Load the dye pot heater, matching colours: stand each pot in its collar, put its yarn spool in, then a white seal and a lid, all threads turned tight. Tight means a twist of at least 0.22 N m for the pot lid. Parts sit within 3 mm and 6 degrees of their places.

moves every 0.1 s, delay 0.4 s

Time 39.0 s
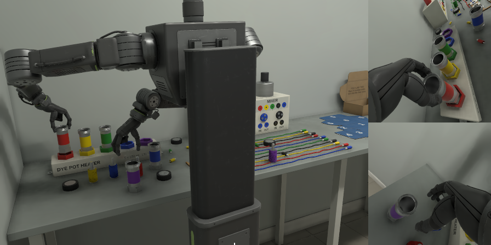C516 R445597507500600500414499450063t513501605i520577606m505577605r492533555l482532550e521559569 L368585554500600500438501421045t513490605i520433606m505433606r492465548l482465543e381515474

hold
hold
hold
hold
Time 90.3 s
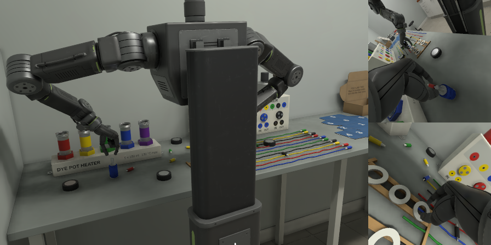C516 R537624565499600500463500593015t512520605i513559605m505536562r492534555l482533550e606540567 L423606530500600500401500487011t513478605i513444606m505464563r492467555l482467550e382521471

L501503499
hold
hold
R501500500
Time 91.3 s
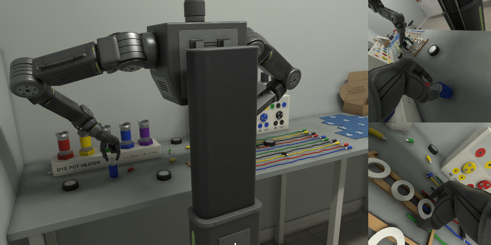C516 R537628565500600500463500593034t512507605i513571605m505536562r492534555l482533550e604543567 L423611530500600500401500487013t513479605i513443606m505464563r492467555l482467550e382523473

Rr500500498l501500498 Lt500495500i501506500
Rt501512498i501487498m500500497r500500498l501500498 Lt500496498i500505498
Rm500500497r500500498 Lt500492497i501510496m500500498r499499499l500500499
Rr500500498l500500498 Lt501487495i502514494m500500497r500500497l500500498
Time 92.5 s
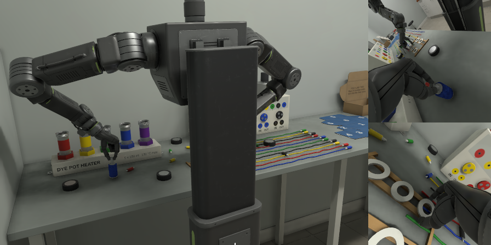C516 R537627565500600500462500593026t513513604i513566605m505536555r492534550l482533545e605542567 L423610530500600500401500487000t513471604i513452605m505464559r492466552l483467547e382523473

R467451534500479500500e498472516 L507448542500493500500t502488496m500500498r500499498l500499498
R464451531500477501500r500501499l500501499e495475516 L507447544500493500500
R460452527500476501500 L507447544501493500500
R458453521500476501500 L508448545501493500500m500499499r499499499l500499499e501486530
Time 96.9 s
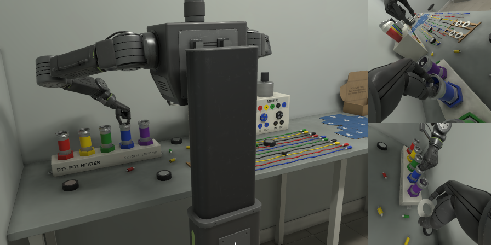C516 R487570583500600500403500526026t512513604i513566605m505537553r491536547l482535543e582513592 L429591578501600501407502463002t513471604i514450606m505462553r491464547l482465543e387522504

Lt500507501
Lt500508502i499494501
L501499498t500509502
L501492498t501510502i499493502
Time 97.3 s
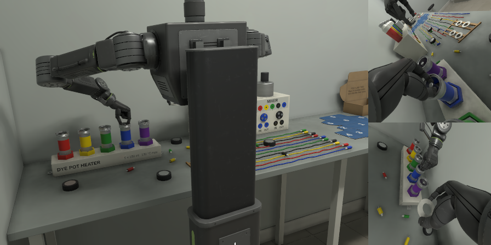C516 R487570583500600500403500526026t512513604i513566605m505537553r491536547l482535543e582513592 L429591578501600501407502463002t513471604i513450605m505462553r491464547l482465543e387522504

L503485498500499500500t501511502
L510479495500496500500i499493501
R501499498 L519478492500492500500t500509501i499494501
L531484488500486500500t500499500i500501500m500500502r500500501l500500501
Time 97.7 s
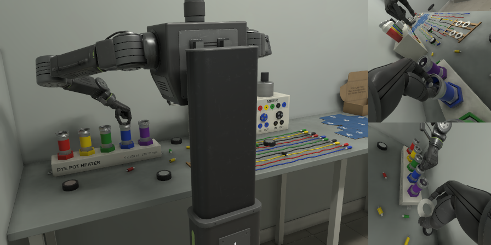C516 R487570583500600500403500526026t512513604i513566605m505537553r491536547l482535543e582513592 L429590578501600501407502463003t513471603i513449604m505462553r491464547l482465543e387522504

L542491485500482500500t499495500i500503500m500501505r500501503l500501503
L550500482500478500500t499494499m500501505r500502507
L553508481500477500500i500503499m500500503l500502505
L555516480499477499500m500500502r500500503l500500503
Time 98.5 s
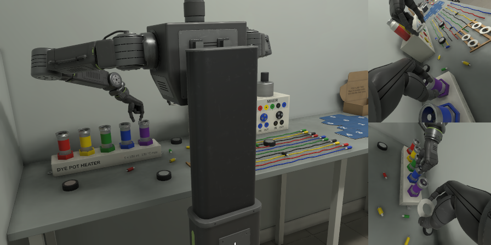C516 R487569583500600500403500526026t512513604i513566605m505537553r491536547l482535543e582513592 L446584573500600501421500439010t512476604i512445606m505463558r492466552l482466546e386516503

R482504501500495500500 L553533482501475500500
R467509503500490500500 L553534482501475500500m500500502
R454513504500486500500 L553535481501476500500e550561511
R443518506500483500500 L553536481500476500500e555558508
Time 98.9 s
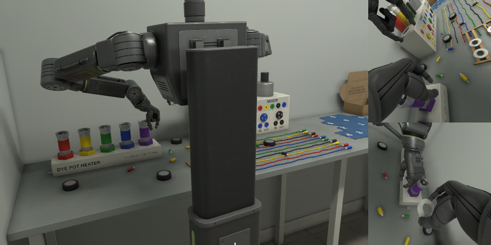C516 R487569583500600500403500526026t512513604i513566605m505537553r491536547l482535543e582513592 L464593566500600500439500421008t512476604i512445606m505464560r492466555l482467549e390528508

R440520506501483500500 L551536481500477500500e558553504
R448519505501485500500 L544531483500480500500e553544499
R459517503501488501500 L536524486501485500500e546539488
R468515502501490501500 L530519489501488500500e548551454
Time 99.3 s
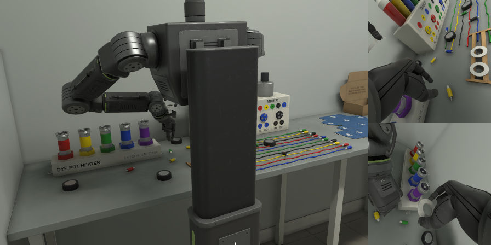C516 R478572584500600500401500517026t512513604i513566605m505537553r491536547l482535543e573514595 L483605561500600500464500407008t512475604i513446606m506464562r492466555l482467550e404549513

R472514501501492501500 L525518490500489500500e553555431
R475514501501493501500 L520519490500489501500e551545434
R479512501500494501500 L515516491500491501500e540526455
R486508501500496500500 L510511494
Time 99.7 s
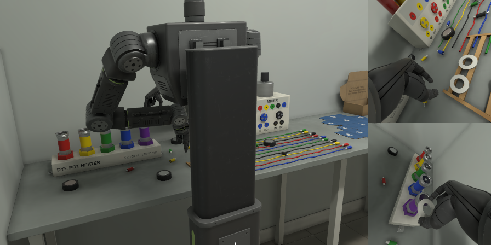C516 R460579586501600500400501499026t512513604i513566605m505537553r491536547l482535543e554516598 L498615556500600500487500401008t512475604i513446606m506464562r492466555l482467550e422566513

R493504501
hold
hold
hold
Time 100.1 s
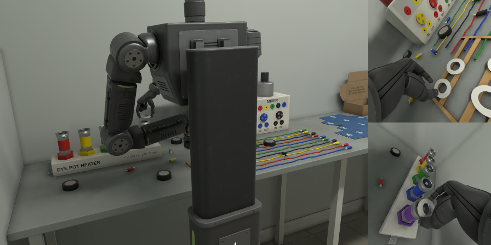C516 R451584586500600500401500490026t512513604i513566605m505537553r491536547l482535543e545519597 L506621553500600499500499400008t512475604i513446606m506464562r492466555l482467550e439581495

hold
hold
R500502498 L500503500t500503500i500497500e502501497
R500504497 L500506501t500509500i500491500e504502493
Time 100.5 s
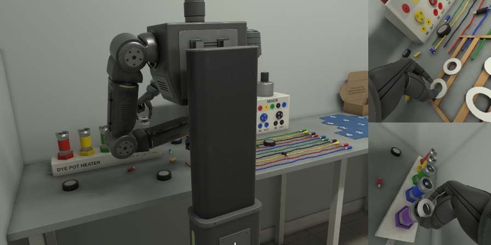C516 R449585587501600500401501488026t512513604i513566605m505537553r491536547l482535543e543520597 L507623553500600499502499400008t512475604i513446606m506464562r492466555l482467550e441582492

R501505496t502512499 L500510500t500514500i500486500e506503490
R501504497 L500512499501499500500t500515500i500486500e505503490
L500512499e504502493
L500510499
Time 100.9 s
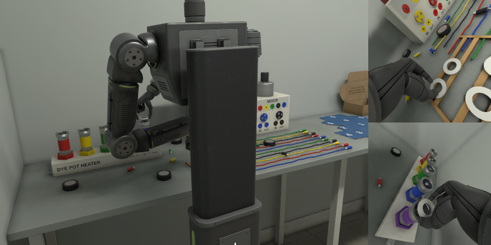C516 R449585587500600500401500488026t512513604i513566605m505537553r491536547l482535543e543520597 L507623553500600500502500400008t512476604i513446606m506464562r492466555l482467550e441582492

hold
L500503499
hold
hold
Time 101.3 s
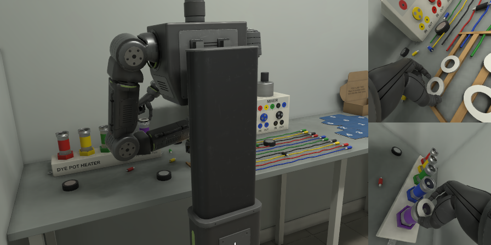C516 R449587586500600500401500488027t513512604i513566605m505537553r491536547l482535543e543521596 L508627553500600500502500400032t512491605i513430606m506464562r492466555l482467550e443583489

Rt500513498
hold
hold
R499500499
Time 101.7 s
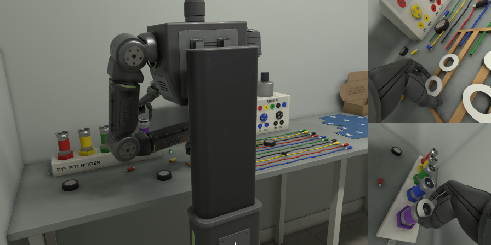C516 R449587586500600500401500488026t513512604i513566605m505537553r491536547l482535543e543521596 L507628553500600500502500400034t512493605i513429606m506464562r492466555l482467550e444583489

hold
hold
R500499499
R500499499
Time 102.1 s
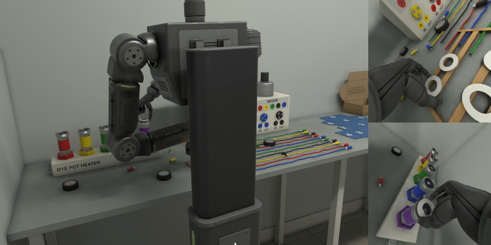C516 R449587586500600500401500488026t513513604i513566605m505537553r491536547l482535543e543521596 L507628553500600500502500400034t512493605i513429606m506464562r492466555l482467550e444583488

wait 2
Rt500506499i501494499
Rt501500500i500499500
Rt500499500i500501500
Rt500499500i500502500
Rt500498500i500502500
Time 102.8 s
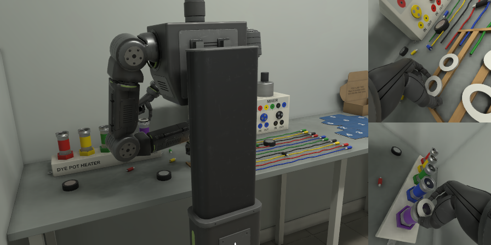C516 R449587586500600500401500488026t513513604i513566605m505537553r491536547l482535543e542521596 L507628553500600500502500400034t512493605i513429606m506464562r492466555l482467550e444583489

Rt500497500i500503500
Rt500496500i500503500
Rm500499504r500500501l500500501
Rm500499506r500498505l501498504
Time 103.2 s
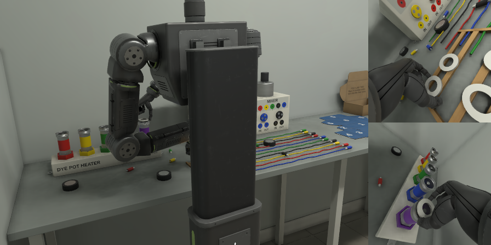C516 R449587586500600500401500488030t513511604i513568605m505537553r491536547l482535543e542521596 L507628553500600500502500400034t512493605i513429606m506464562r492466555l482467550e444583489

Ri500501500m500499507r500499504l500499503
Rm500500505r500498506l501498505
Rm500500504
Rr500499504l501499503
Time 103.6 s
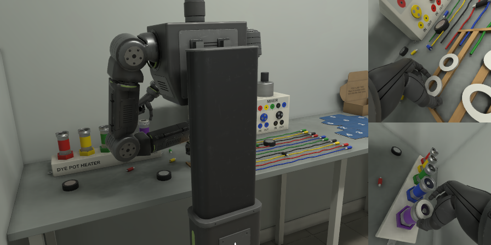C516 R449587586500600500401500488034t513507604i513571605m505537555r492536547l481535543e542521596 L507628553500600500502500400034t512493605i513429606m506464562r492466555l482467550e444583489

hold
Rt500501500l500500501
hold
Lt500496500i500501500
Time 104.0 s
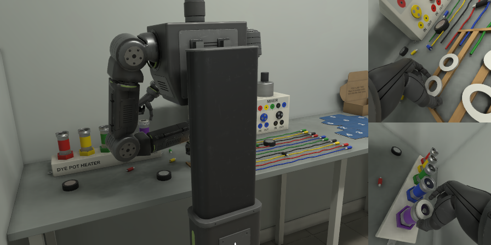C516 R449587586500600500401500488035t513506604i513571605m505536562r492534554l482533549e542521596 L507628553500600500502500400034t512493605i513429606m506464562r492466555l482467550e444583489

Lt500494500i500507500
Li500510500
Lt500495500i500504500
Lt500498500
Lt501492499i501505499m500500499r500500499l500500499
Lt501488498i501511498m500500497r500500497l500500498
Lt501488498i501512498
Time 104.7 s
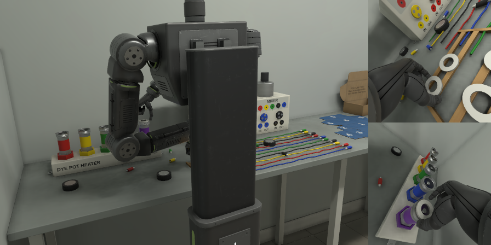C516 R449587586500600500401500488034t513507604i513571605m505536562r492534555l482532550e542521596 L507628553500600500502500400028t512489605i512434606m506464562r492466555l482467550e444583489

R500498499 L500498499t500487498i501513498m500500497l501500498
R501491499 L499491499500501500500m500500497r500500498l501499498
R504483499 L496483500500502500500r500500498
R516478500 L487476501500505500500m500500497r500500498l500500498e489499495
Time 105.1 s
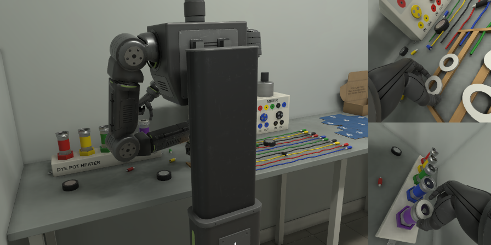C516 R449587586500600500401500488034t513507604i513571605m505536562r492534555l482532550e542521596 L507628553500600500502500400026t513488604i513434605m506464560r492466554l482467548e444583489

R530478502 L476472502500508500500e478496492
R548485502500502500500 L462470502500514500500t501487498m500500497r500500498l500500498
R560494501500503500500 L450469504500518500500
R567507498500505500500 L441468505500521500500
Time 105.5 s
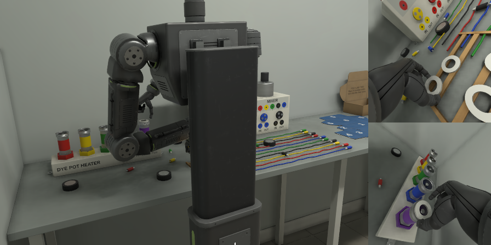C516 R449584586500600500401500488034t513507604i513571605m505536562r492534555l482532550e543520597 L507625553500600500501500400026t512487604i512434605m506464557r492466551l483466546e443583489

R567517495500507500500e563504488 L438468506500522500500t502487499m500499499r500499498l500499499
R566523490499510499500 L436468505500522500500
R565525485499513499500 L436469505500522500500
R564526480499516499500 L436469505500522500500
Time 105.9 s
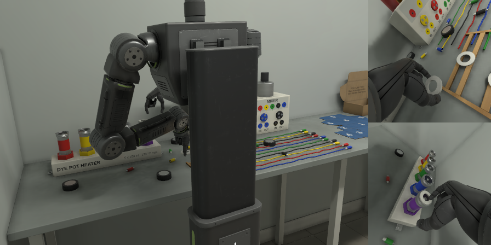C516 R465579588500600501400500490034t513507604i513572605m505536562r492534555l482533550e557516598 L494615554500600500485500401026t512487604i512434605m506463554r492466549l482467544e432580486

R562527476500518500500 L436469505500523500500
R558527472500521500500 L436470506500523500500
R553527470500523500500 L435471506499523500500
R547526469500524499500 L434472507499522500500
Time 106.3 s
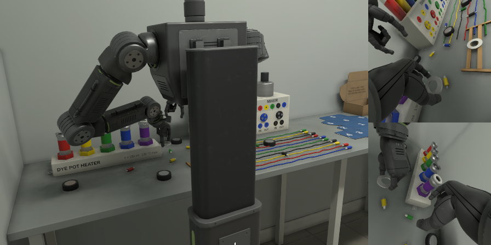C516 R487587585500600500400500502034t513507604i513572605m505536562r492534555l482533550e579518593 L472605556500600500460500408026t513487605i512434605m506463553r492466548l482466543e408566485

R543525468500524499500 L434472507500522500500
R538524468500524499500 L434473506500522500500
R534523468500524500500 L434474506500523500500
R531522468500524500500 L434476506500524500500
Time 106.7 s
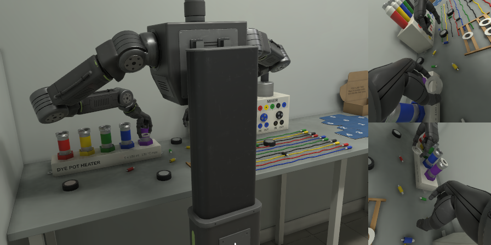C516 R507596577499600500404499527034t513507604i513572605m505536562r492534555l482532550e598525582 L451595557500600500436500423026t513487605i512434605m506463553r492466548l482466543e391546482

R528521468501524500500e507515484 L435480506500525499500e495486508
R526520468501524500500 L434486506500525499500t500487498m500500499r500499499l500499499
R524520468501524500500 L434494506500525500500e500493522
R522520468500524500500 L435501505499524500500e501492529
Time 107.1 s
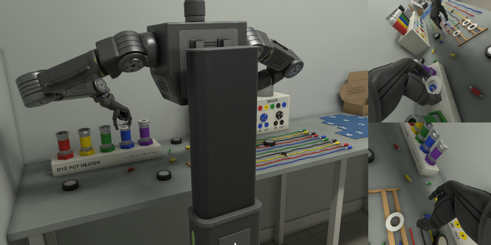C516 R520604567500600500415500553034t513507604i513572605m505536562r492534555l482532550e608530571 L428586559499600500419499442026t513487605i512434605m506463553r492466548l482466543e385533478

R521520468500524500500 L440505504499522500500e501485535
R519520469500523500500 L452508503499518501500e501481534
R517519470500522500500e497528478 L465508503500513501500e502480529
R513520476500517500500e499525476 L481507501500508502500e502485520
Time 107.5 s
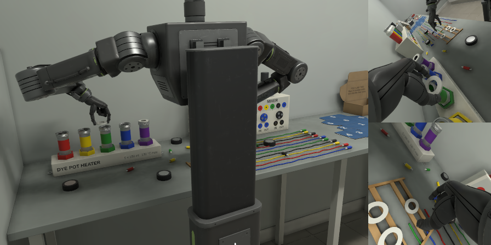C516 R529611557500600500433500574034t513507604i513572605m505536562r492534555l482533550e610536566 L405582561500600501406501467026t512487605i512434605m506463553r492465547l482465543e384529481

R510519484500512500500e500519478 L491503500
R505514491e500511486
R502507496
L501500499
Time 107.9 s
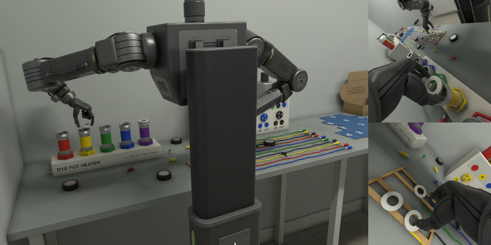C516 R536618547500600500455500589034t513507604i513572605m505536562r492534555l482533550e609545560 L389584562501600500401501486026t512487605i512434605m506463552r492465547l482465543e384524492

hold
hold
R501500499
hold
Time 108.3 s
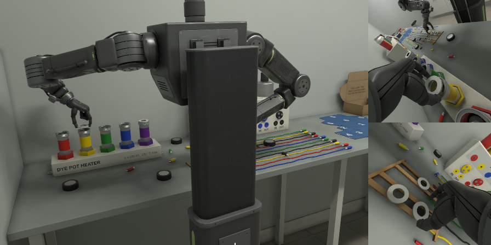C516 R537622544500600500462500593034t513507604i513572605m505536562r492534555l482533550e609550554 L387585562500600500401500488026t512487605i512434605m506463552r492465547l482465543e384521494

hold
R501500499
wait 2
R502504500 L501502500
R502507500 L501504500
R501511500e500505494 L502505500e501499504
R501513500e500506492 L502504499e500497504
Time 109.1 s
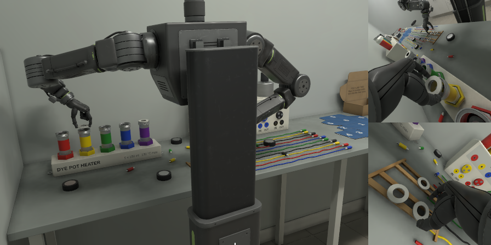C516 R537623544500600500462500593034t513507604i513572605m505536562r492534555l482533550e609550554 L388585562500600500401500488026t512487605i512434605m506463552r492465547l482465543e384521494

R501513500e500506491 L501502499
R501510499e500505493
R500506499e500503495
hold
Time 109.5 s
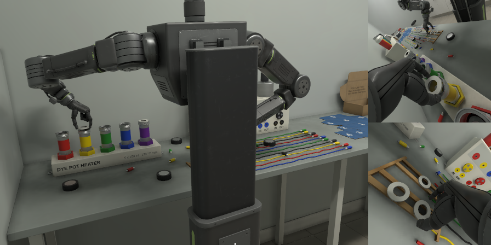C516 R538625544500600500462500593034t513507604i513572605m505536562r492534555l482533550e609550554 L388586562500600500401500488026t512487605i512434605m506463552r492465547l482465543e384522495

hold
hold
Lt501490499i501510499r500499500
Lt500497500i500503500
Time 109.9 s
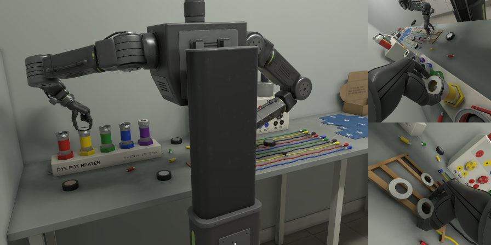C516 R538629544500600500462500593034t513507604i513572605m505536562r492534555l482533550e609552551 L388587562500600500401500488026t512487605i512434605m506463552r492465547l482465543e384521495

L501499499t500501500i500499500r500501500
Lt500501500i500499500r500501500
Lt500502500i500498500
Lt500502500i500498500
Lt500505500i500496500m500500502r500500501l500501501
R501500499 Lt500504500m500500505r500501503
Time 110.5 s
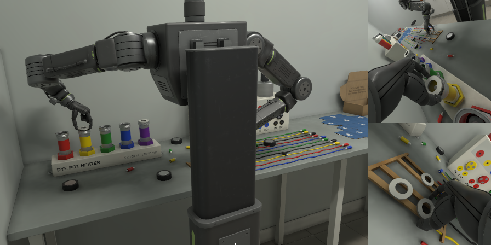C516 R538629544500600500462500593034t513507604i513572605m505536562r492534555l482533550e609552551 L388587562500600500401500488028t512488605i512433606m506463552r492464547l482465543e384521495

Lt500502500m500500506r499499504l500501503
Lm500500505r500501505l501502504
Lm500500505l501501505
Lm500501504r500500502
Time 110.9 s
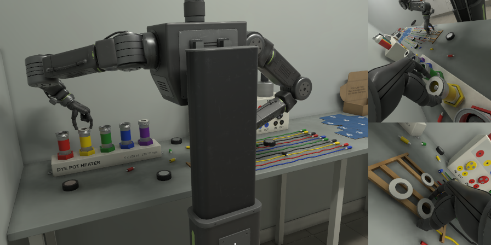C516 R538629544500600500462500593034t513507604i513572605m505536562r492534555l482533550e609552551 L388587562500600500401500488032t512491605i512430605m506463553r492465547l482465543e384521495

Lr500500502l500500503
hold
Lr500500502
hold
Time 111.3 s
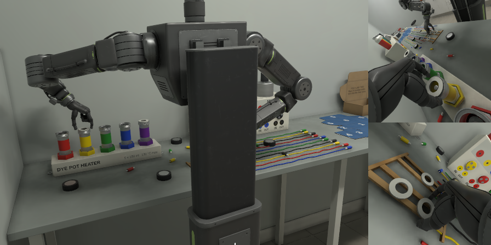C516 R538629544500600500462500593034t513507604i513572605m505536562r492534555l482533550e609552551 L388587562500600500401500488035t512493605i512428605m506463559r492466552l482467547e384521495

Lr500500501
L501498499t500496500i500505500
L501495499t500490500i500510500
L501494499t500490500i500511500e499494502
L501495499t500490500e499493503
Lt500497500i500506500e500494501
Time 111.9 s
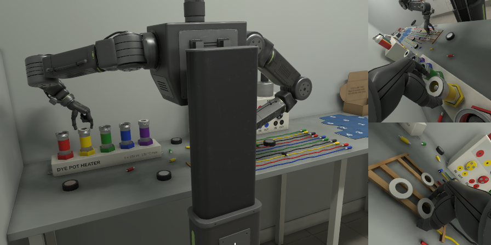C516 R538629544500600500462500593034t513507604i513572605m505536562r492534555l482533550e609552551 L388587562500600500401500488034t512493605i512428605m506464562r492466555l482467550e384521495

Lt500496500
Lt501496499i501506499
Lt500498500i500501500
Lt500499500
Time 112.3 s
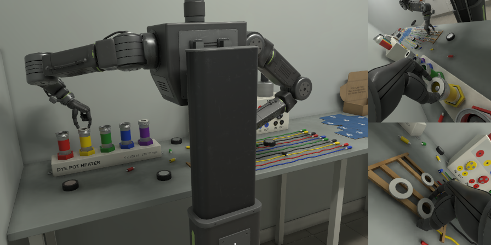C516 R538629544500600500462500593034t513507604i513572605m505536562r492534555l482533550e609552551 L388586562500600500401500488018t512482605i512439606m506464562r492466555l482467550e384519495

hold
L501501499
L501503499
L501504499500497500500
L501503499500491500500
L501503499500486500500
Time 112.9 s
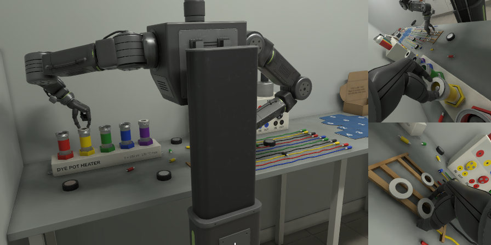C516 R538629544500600500462500593034t513507604i513572605m505536562r492534555l482533550e609552551 L388585562500600500401500488014t512479605i513443606m506464562r492466555l482467550e384519495

L500503498500483499500
L500503498500482499500
L500503498500482499500t503499500i500499500
L500503498500482500500
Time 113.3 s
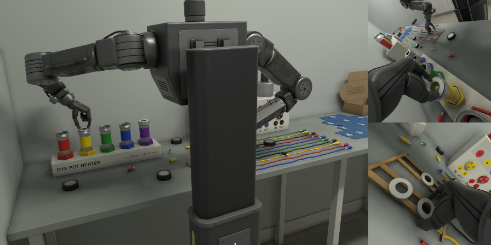C516 R538629544500600500462500593034t513507604i513572605m505536562r492534555l482533550e609552551 L388586562500600500401500485014t512480605i513443606m506464562r492466555l482467550e384519495

L501503498500482500500
L501503498500485500500t504499500
L500503499500490500500i499498500
L500500500
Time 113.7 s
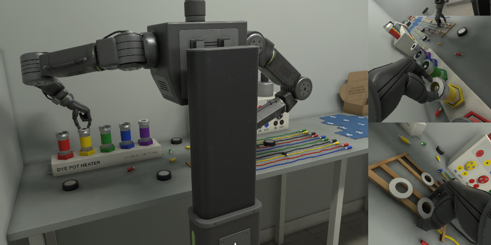C516 R538629544500600500462500593034t513507604i513572605m505536562r492534555l482533550e609552551 L388586562500600500405500468014t510480605i513443605m506464562r492466555l482467550e383519490

L500496500
L500494500
L500494499
Lt499500500i500501500
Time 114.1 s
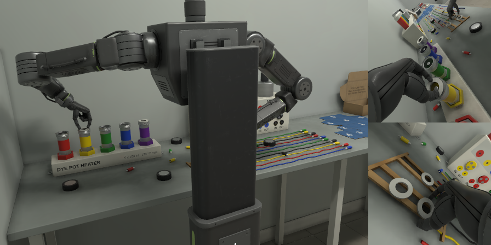C516 R538629544500600500462500593034t513507604i513572605m505536562r492534555l482533550e609552551 L388586562500600500413500450013t513479605i513443605m506464562r492466555l482467550e382518485

L501497498
hold
hold
Lt499503500i500497500
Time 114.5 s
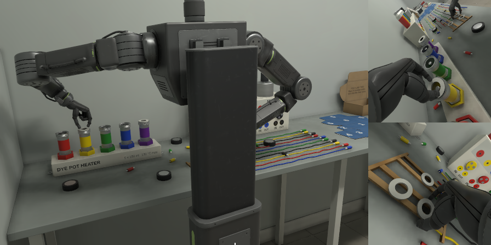C516 R538629544500600500462500593034t513507604i513572605m505536562r492534555l482533550e609552551 L388585562500600500414500449013t514479605i512442605m506464562r492466555l482467550e382518485

Lt499509500i500491500
Lt499514500i500486500
Lt500512500i500489500
hold
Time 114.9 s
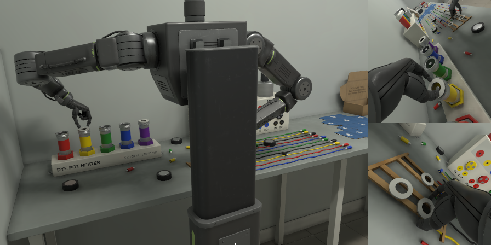C516 R538629544500600500462500593034t513507604i513572605m505536562r492534555l482533550e609552551 L388585562500600500414500449013t513479605i512442605m506464562r492466555l482467550e382518484

hold
hold
hold
hold
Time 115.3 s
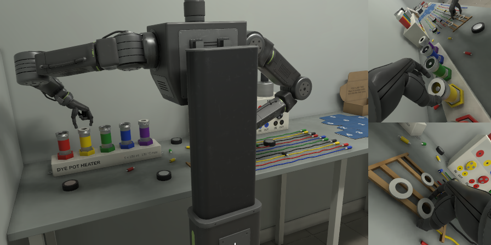C516 R538629544500600500462500593034t513507604i513572605m505536562r492534555l482533550e609552551 L388585562500600500414500449031t512490605i512430605m506464562r492466555l482467550e382518484

hold
L501498499t500503500i500496500
L501498499500499500500
L501497499500492500500t500503500
L501498499501485499500
L501499499501479499500
L500499499502477499500
L501499499501477499500
